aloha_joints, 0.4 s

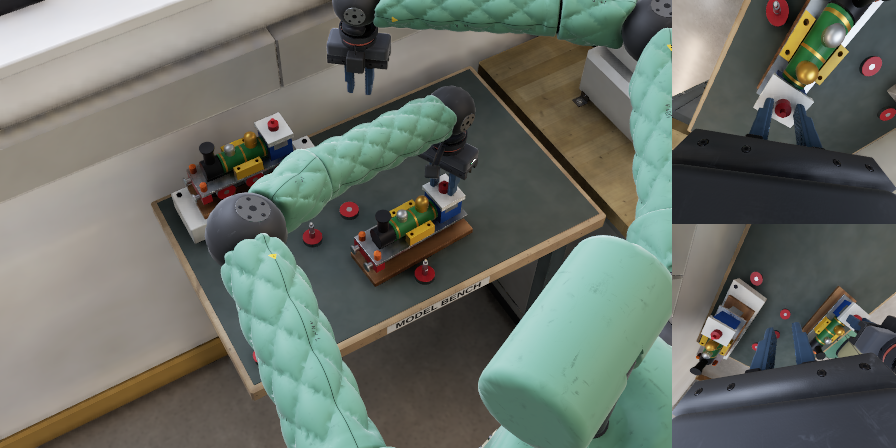R joints 97 55 -97 94 -87 88 92, 835 -387 302, 0 0 -100, -80 -59 0, 23. L joints 92 -15 -107 75 96 -74 10, 637 -421 150, 0 1 -100, 98 19 0, 29. Torso joints 804. Base. Camera -73 438 1552, 45 -37 -81, -67 -74 -4
[1.609, -0.268, -1.860, 1.313, 1.680, -1.291, 0.179, 0.27, 1.700, 0.959, -1.698, 1.642, -1.510, 1.539, 1.614, 0.21, 0.804, 0.000, 0.000, 0.000]

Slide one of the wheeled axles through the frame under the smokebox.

[1.638, -0.273, -1.888, 1.320, 1.712, -1.262, 1.069, 0.27, 1.698, 0.959, -1.689, 1.643, -1.511, 1.546, 1.614, 0.21, 0.801, 0.000, 0.000, 0.000]
